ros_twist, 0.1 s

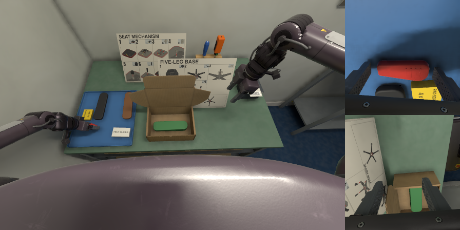R 476 -279 1069, 0 20 -98, -100 0 0, 60. L 446 480 822, 31 -8 -95, 25 97 0, 97. Base. Camera 119 -1 1573, 46 -1 -89, -3 -100 0

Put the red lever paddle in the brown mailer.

right_twist: {linear: {x: 0.000, y: 0.000, z: 0.000}, angular: {x: 0.00, y: 0.00, z: 0.00}}
right_gripper: {position: 0.060}
left_twist: {linear: {x: 0.000, y: 0.000, z: 0.000}, angular: {x: 0.00, y: 0.00, z: 0.00}}
left_gripper: {position: 0.076}
cmd_vel: {linear: {x: 0.000, y: 0.000}, angular: {z: 0.00}}
